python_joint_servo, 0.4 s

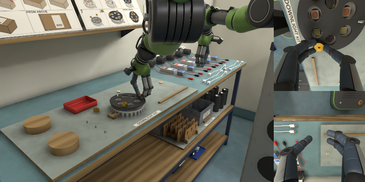R joints 32 -20 111 -34 -68 -120, 298 -424 156, 0 0 -100, -8 100 0, 36, tips 0 -27 146, 12 26 147, -12 26 147. L joints -47 -1 80 -29 -51 -130, 393 -58 75, -3 0 -100, 99 -16 -3, 16, tips 0 18 144, 12 -15 145, -12 -15 145. Torso joints 834. Base. Camera -129 582 425, 60 -70 -38, -76 -65 0
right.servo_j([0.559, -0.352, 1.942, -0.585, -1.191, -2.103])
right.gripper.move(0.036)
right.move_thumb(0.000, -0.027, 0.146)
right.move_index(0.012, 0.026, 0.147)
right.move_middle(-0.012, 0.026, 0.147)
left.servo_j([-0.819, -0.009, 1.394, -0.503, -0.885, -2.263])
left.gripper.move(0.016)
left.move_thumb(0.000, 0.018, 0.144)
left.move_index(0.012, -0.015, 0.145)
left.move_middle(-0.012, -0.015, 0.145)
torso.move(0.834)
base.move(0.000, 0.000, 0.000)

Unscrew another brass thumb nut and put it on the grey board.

right.servo_j([0.560, -0.353, 1.943, -0.585, -1.190, -2.103])
left.servo_j([-0.879, 0.174, 1.174, -0.653, -1.540, -1.251])
left.gripper.move(0.000)
left.move_thumb(0.000, 0.003, 0.138)
left.move_index(0.012, -0.005, 0.141)
left.move_middle(-0.012, -0.005, 0.141)
